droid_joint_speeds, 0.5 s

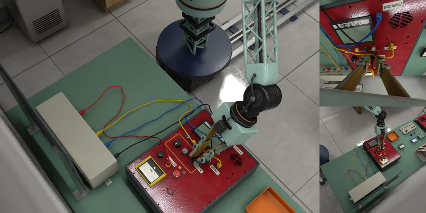R joints -56 59 68 -40 51 98, 748 767 134, 50 -15 -85, 28 96 0, 21. Torso joints 156. Base. Camera 1180 1069 1356, -32 -39 -87, -78 63 1

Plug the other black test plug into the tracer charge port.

[-0.04, -0.10, 0.04, 0.03, 0.06, -0.02, 0.65, 0.000, 0.000, 0.000, 0.000]
